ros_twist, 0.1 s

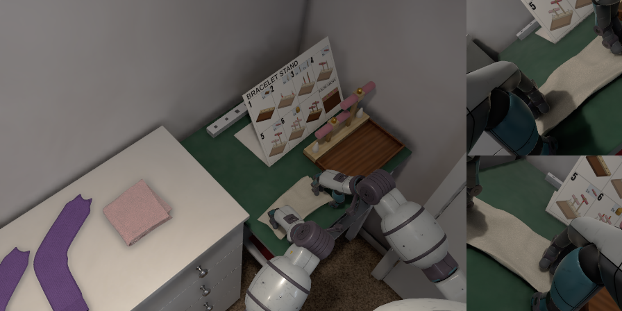R 663 -209 22, 5 2 -100, 89 45 6, 42, tips 21 27 153, 30 89 154, 6 89 154. L 579 -36 23, 6 2 -100, -96 -27 -6, 41, tips 21 -28 153, 30 -89 155, 6 -89 155. Base. Camera 52 279 1364, 53 -14 -83, -26 -97 0

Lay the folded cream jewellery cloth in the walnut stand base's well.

right_twist: {linear: {x: 0.005, y: 0.004, z: 0.000}, angular: {x: -0.02, y: 0.05, z: -0.02}}
right_gripper: {position: 0.042}
right_thumb: {thumb_x: 0.000, thumb_y: 0.000, thumb_z: 0.000}
right_index: {index_x: 0.000, index_y: 0.000, index_z: 0.000}
right_middle: {middle_x: 0.000, middle_y: 0.000, middle_z: 0.000}
left_twist: {linear: {x: 0.000, y: 0.002, z: 0.004}, angular: {x: 0.02, y: 0.09, z: 0.00}}
left_gripper: {position: 0.043}
left_thumb: {thumb_x: 0.000, thumb_y: 0.000, thumb_z: 0.000}
left_index: {index_x: 0.000, index_y: 0.000, index_z: 0.000}
left_middle: {middle_x: 0.000, middle_y: 0.000, middle_z: 0.000}
cmd_vel: {linear: {x: 0.000, y: 0.000}, angular: {z: 0.00}}
